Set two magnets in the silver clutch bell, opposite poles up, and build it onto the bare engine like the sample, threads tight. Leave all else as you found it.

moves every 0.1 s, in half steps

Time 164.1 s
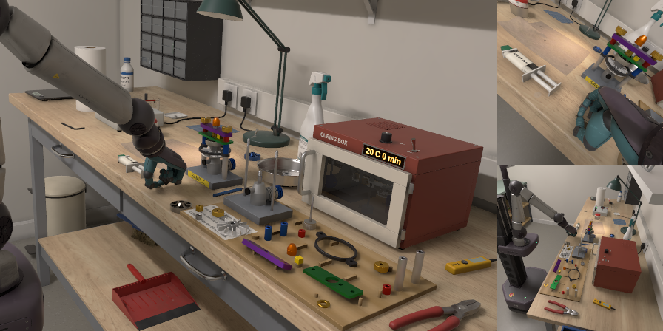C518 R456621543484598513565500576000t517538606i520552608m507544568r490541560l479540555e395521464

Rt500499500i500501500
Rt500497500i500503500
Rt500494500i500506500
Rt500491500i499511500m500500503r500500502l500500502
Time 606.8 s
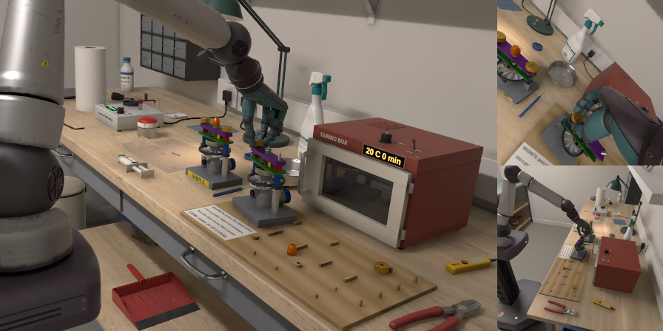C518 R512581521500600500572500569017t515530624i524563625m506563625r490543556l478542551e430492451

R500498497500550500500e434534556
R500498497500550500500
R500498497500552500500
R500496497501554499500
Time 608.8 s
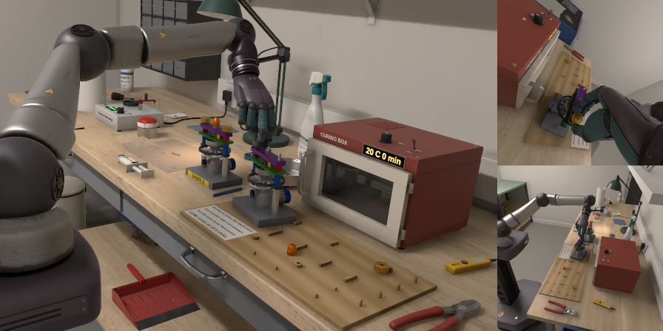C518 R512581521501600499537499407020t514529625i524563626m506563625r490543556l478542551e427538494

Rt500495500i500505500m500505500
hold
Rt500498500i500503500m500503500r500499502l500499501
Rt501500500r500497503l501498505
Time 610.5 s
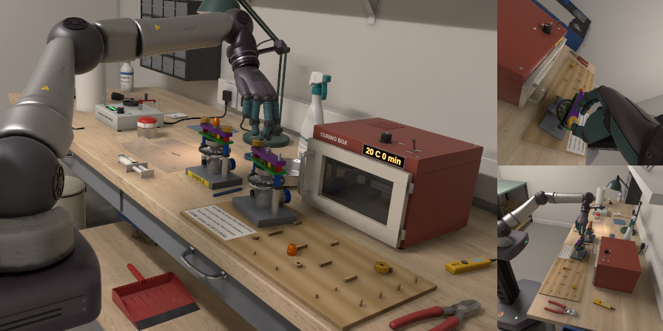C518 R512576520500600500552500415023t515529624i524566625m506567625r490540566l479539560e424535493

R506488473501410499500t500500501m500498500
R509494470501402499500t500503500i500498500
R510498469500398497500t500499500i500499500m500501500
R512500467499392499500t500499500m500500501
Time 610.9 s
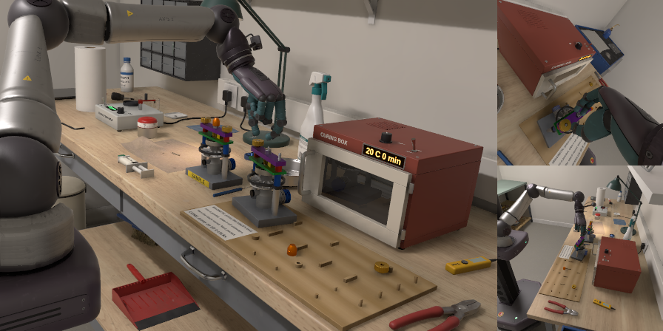C518 R514575516499600501588501453021t515530624i524565625m506566625r490540566l479539560e411525486

R512500467500386497500
R512502464500382497500
R510502466501384499500
R509502470501398499500
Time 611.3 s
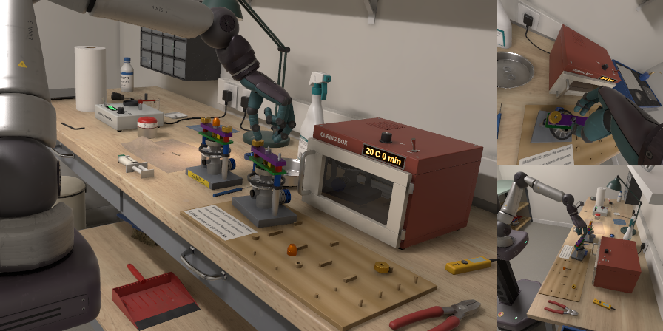C518 R516576511499600500599501514022t515528624i524565625m506566626r490540566l479539560e411505468

R506500476501416499500
R504496484501446496500
hold
R498496496501488499500
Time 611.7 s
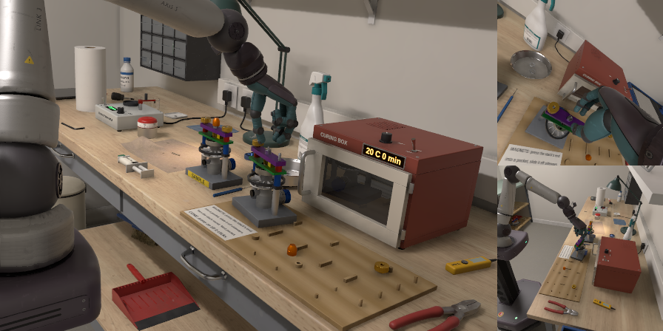C518 R517575509500600500591500542022t515528624i524565625m506566626r490540566l479539560e421494454

hold
hold
hold
hold
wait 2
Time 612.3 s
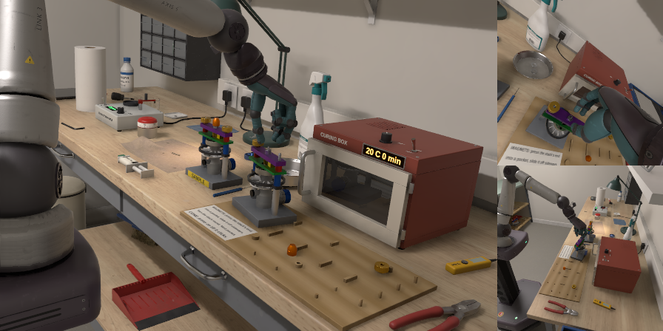C518 R517575509500600500590500543022t515528624i524565625m506566626r490540566l479539560e421493452

R500512503t500493500i500507500m500507500e496510516
R500524508e499514524
R500534508e502514527
R500536506i500502500e506510520
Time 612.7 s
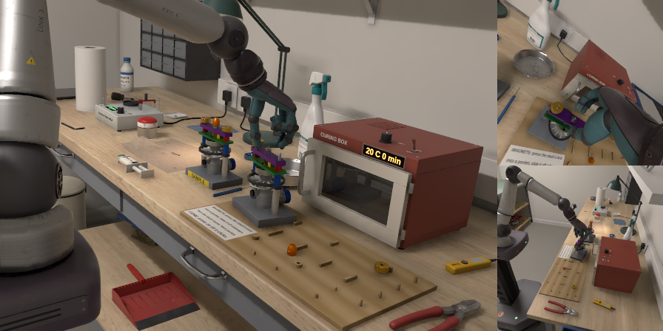C518 R517579510500600500590500543035t515522624i524572625m506572626r490540566l479539560e421495455

R500534500
R500530497
R500522497
hold
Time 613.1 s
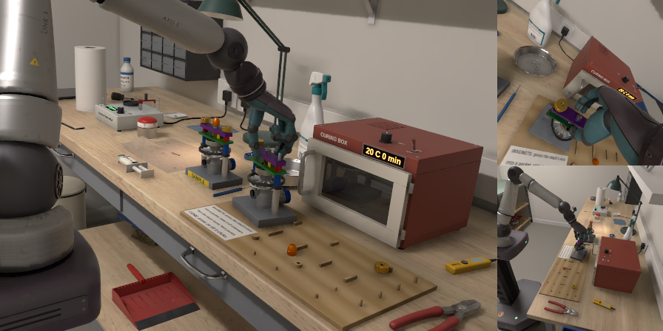C518 R517584510500600500590500543036t515522624i524572625m506573626r490540566l479539560e422496457

hold
hold
hold
Rt500506500i500495500m500494500
hold
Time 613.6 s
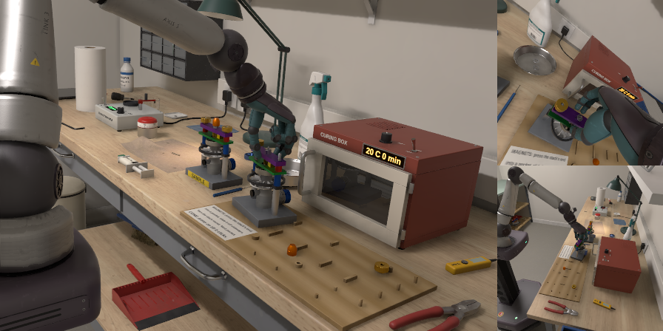C518 R517584510500600500590500543030t515525624i524569626m506569626r490540566l479539560e423496457

Rt500505500i500494500m500494499
Rt500505500i500494500m500494499
Ri500494500m500494500
Rt500499500i500494500m501500500
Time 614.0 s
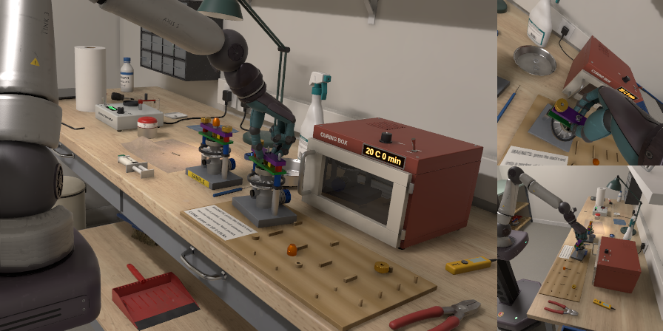C518 R517584510500600500590500543021t515528625i524564626m506564626r490540566l479539560e423496457

Rt500505499i499498499m500499499
Rt501509497i499498498m500498498r500500497l500500498
Rl500500497
Rt501509498i499496499m500496499r500500497
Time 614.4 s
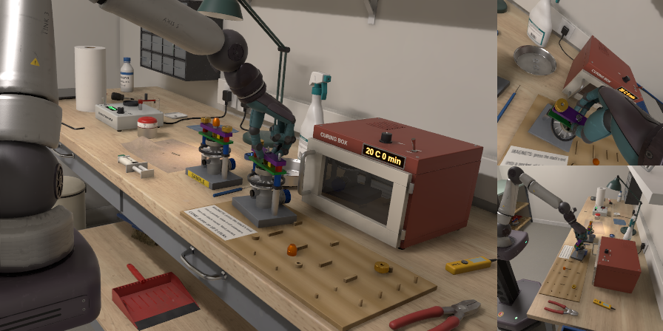C518 R517584510500600500590500543020t515529624i524564625m506564625r490540563l479539557e423496457

R501498499t501508499i499495499r500500497l501500497
Rr500500497
Rr500500497l500501498
hold
Ri500496499r500501498l500501498
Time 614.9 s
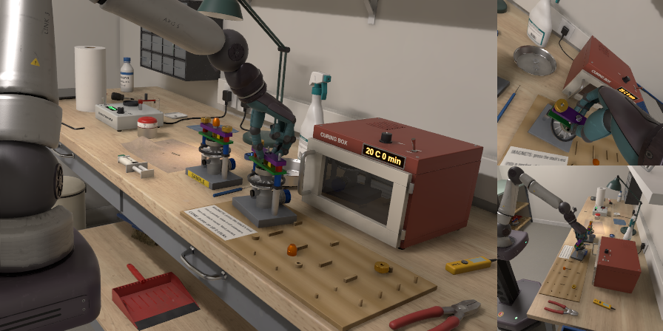C518 R517584511500600500590500543020t515528625i524563625m506564625r490540559l479540553e423496458

hold
hold
Rr499501499l500501499
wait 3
R498498496t500506498i499497499m500497499r500501500
Rt500502500i500499500m500499500
Rt500499500i500501500m500501500r500499500
Rt500497500i500503500m500503500r500499500
Rt500495500i500505500m500505500
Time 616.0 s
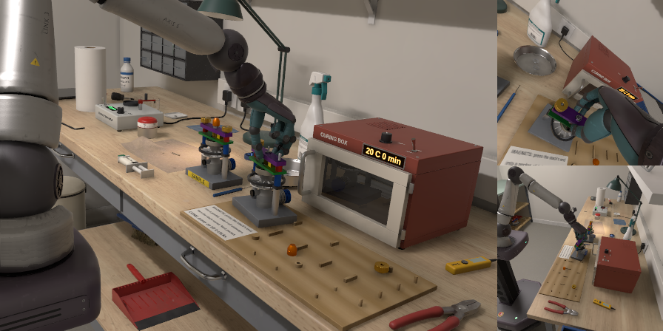C518 R517584510500600500590500543024t515527625i524565625m506565625r490541558l478541552e423496457

Rt500493500i500507500m500508500r500500502l500500502
Rt500496500m500506500r500499506l500500503
Rm500503500l500500503
Rr500500504l501497504
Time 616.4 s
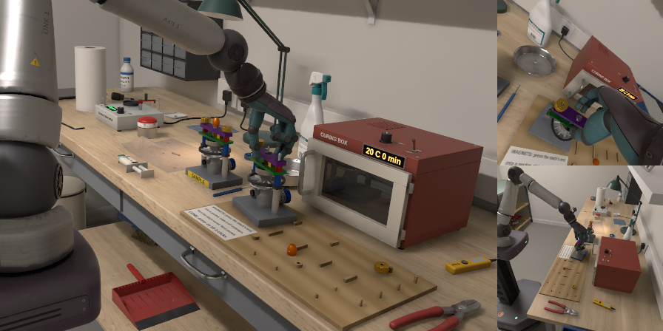C518 R517584510500600500590500543036t515521625i524572625m506573625r490540563l478541555e423496457

Rr500500502l501498503
R500496497r500500502l501499503
R500480497r500500502l500500502
R499462499
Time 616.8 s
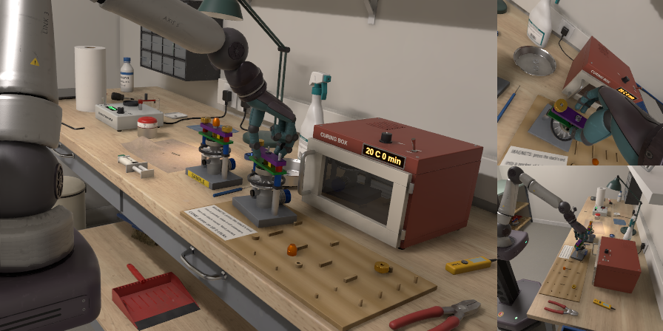C518 R517583511500600500590500543036t515521625i524572625m506572625r490540566l479539559e423496457

R497448500500494500500
R496446502500484500500
R495460506500452500500
R493474510500420500500
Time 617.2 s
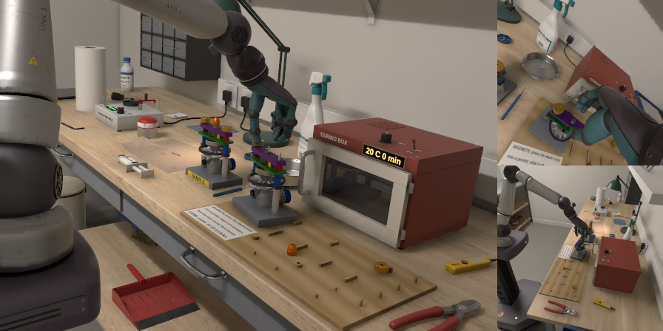C518 R516576512499600500583501556036t515521625i524572625m506572625r490540566l479539559e424493452

R493484513500396500500e594470429
R492488517501384499500e593486453
R488490522504378498500e590502483
R488494524504372498500e592518507
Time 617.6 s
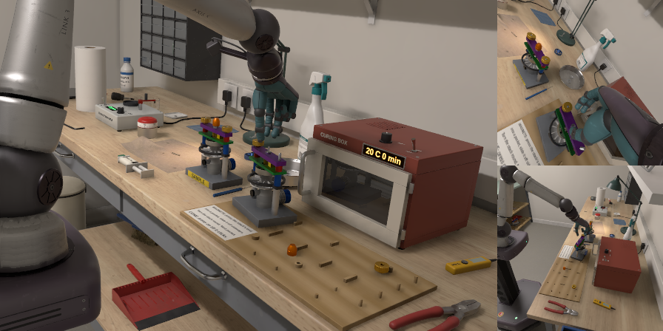C518 R515575514499600498535502594036t515521625i524572625m506572625r490540566l479539559e439490443

R488494524506368500500e597532528
R488496524504364501500e600544542
R488498522503366503500e602554552
R488502519503368503500e602564558
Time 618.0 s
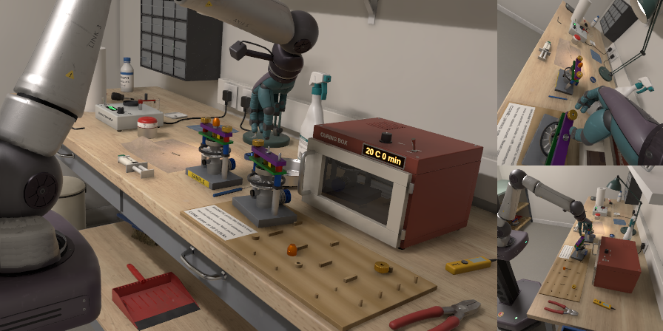C518 R513574518501600499472501596036t515521625i524572625m506572625r490540566l479539559e453495449

R491510513503390503500
R493520510502422504500
R496528504500456503500
R496534502
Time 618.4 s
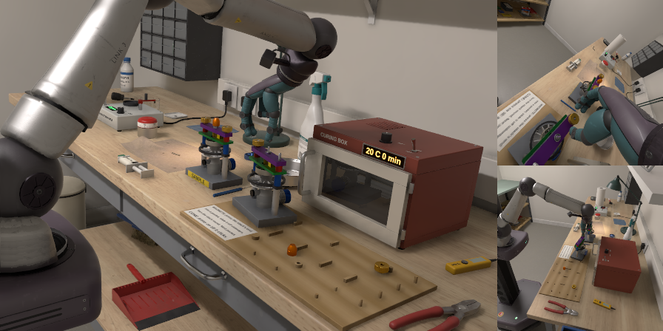C518 R512577521500600500429500570036t515521625i524572625m506572625r490540566l479539559e464503455

R497530497
hold
hold
hold
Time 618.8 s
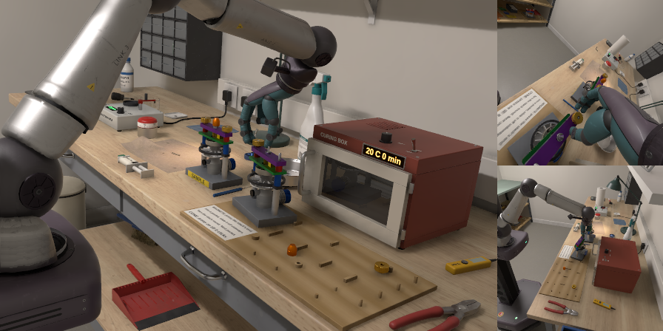C518 R512581521500600499427500569036t515521625i524572625m506572625r490540566l479539559e465504456

hold
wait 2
Rt500507500i500495500m500495500
hold
Rt500506500i500495500m500495500
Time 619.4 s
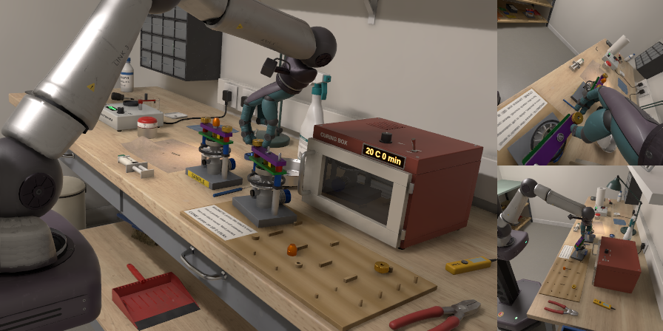C518 R512581521500600499428500569026t515527625i524568625m506568625r490540566l479539559e465504456

Rt500506500i500494500m500495500
Rt500505500i500495500m500495500
Rt500503500i500494500m500495500
Rt500503499i499498499m500499499
Rt501508498i499497499m500497499r500500499l500500499
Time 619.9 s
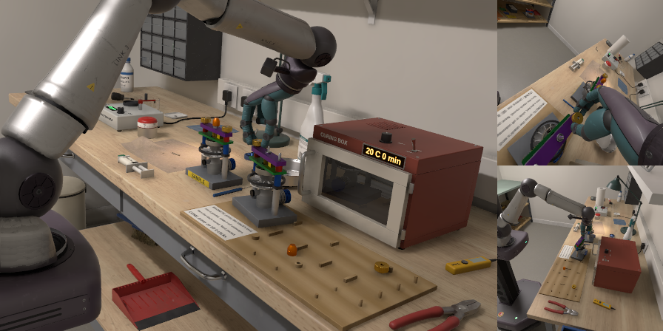C518 R512581521500600499428500569020t515529625i524563626m507564626r490540566l479539559e465504456

Rt501513496i499496498m500495498r500500497l501500497
hold
R500498497500502500500i499494499m499494498r500500497l501501497
R500498497500518500500i499494499r500500497
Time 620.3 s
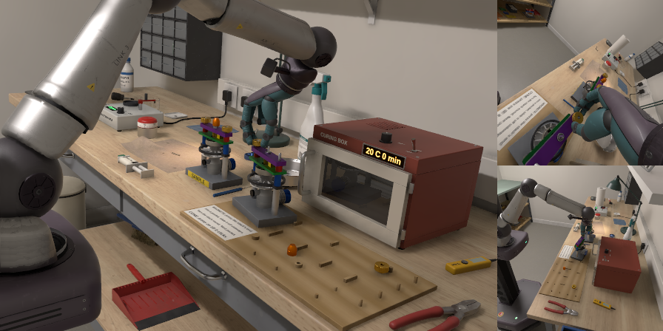C518 R512581521500600499428500569018t515531624i524563626m506564626r490540562l479540556e465504456

R500498497501540499500r500500497l500500498
R500498497501566499500r500500497l500500498
R500498497501586499500
R499498499500598500500r500501497l500501498e425454468
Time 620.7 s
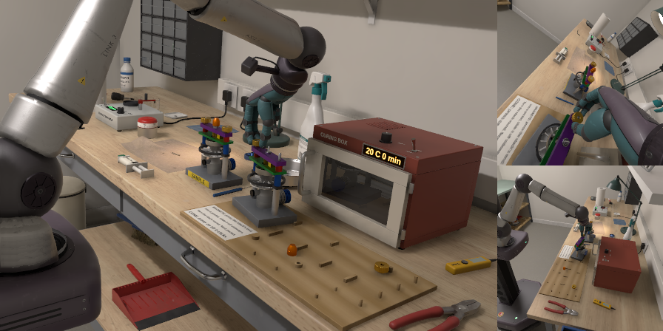C518 R512581521500600500457500590017t514531624i524563626m506563625r490540559l479540553e460500453

R500498497500604500500
R500498497501604499500
R500498497501602499500r500501499l500501499
R500498497501596499500
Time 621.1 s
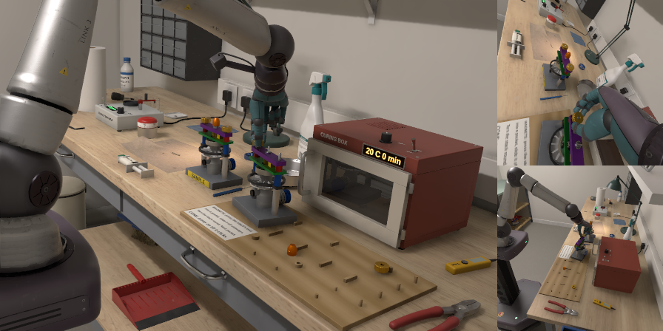C518 R512581521499600499512501599017t514531624i524562626m506563625r490541557l478541552e448493448

R500498497501586499500e429486497
R500498497501576499500r499501499
R500496497501570499500
R500496497501562499500
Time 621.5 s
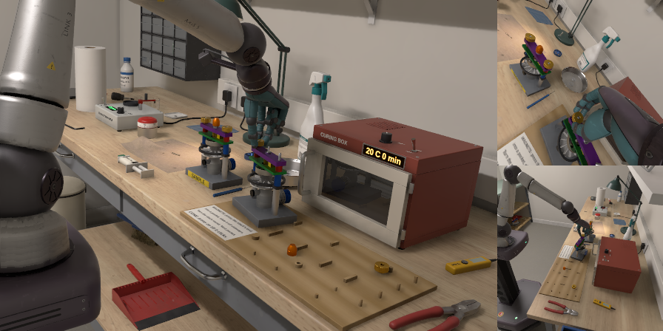C518 R512581521500600500552500585017t514531624i524563626m506563625r490542556l478542551e437491448

R501498496501558499500
R501498496500554500500
R501498496500552500500
R500498497500550500500
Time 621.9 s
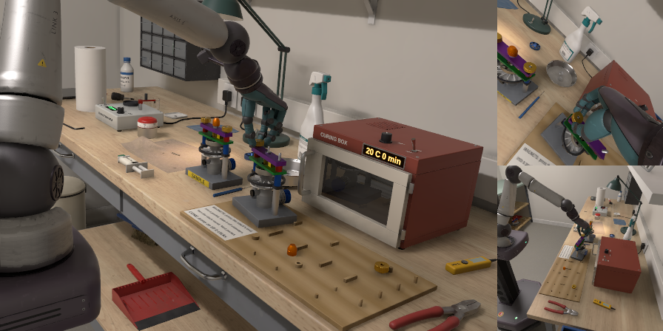C518 R512581521499600500575500567017t514531624i524563626m506563625r490542556l478542551e428493453

R500498497500548500500
R500498497500548500500
R500498497500550500500e431550564
R500498497499556499500
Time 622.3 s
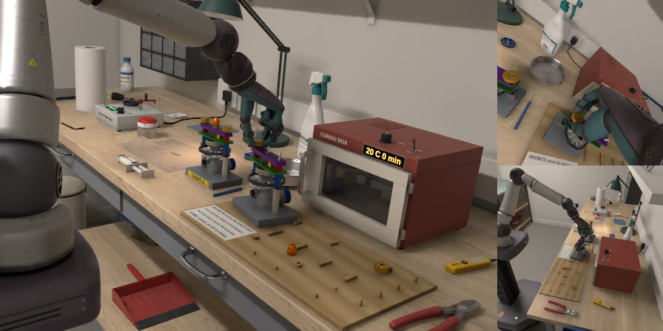C518 R512581521499600500590500544017t514531624i524563626m506563625r490542556l478542551e419499461

R500498497499560499500
R500498497499572499500
R500498497500584500500
R501498496501598499500
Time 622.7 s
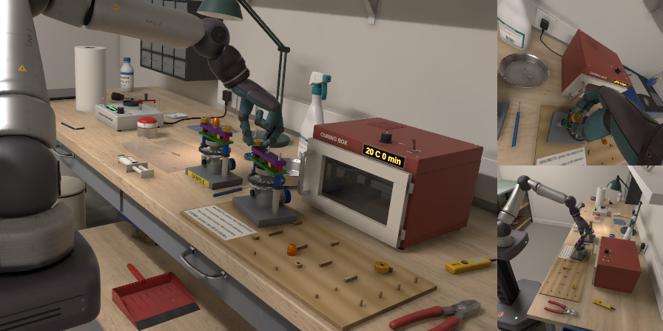C518 R512581521499600500600501506017t514531624i524563626m506563625r490542556l478542551e408511474

R500498497501610499500
R500498497499616499500
R501498496499620499500
R501498496500618500500e577590567
